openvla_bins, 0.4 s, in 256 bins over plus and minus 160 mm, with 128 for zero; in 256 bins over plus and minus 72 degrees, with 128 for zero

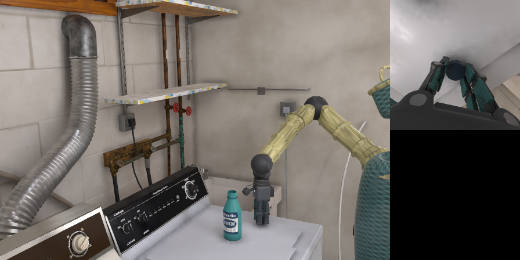R 278 366 1629, 3 98 18, -6 -18 98, 38. Camera 708, -3 -98 -19

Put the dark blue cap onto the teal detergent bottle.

120 75 111 128 126 136 63
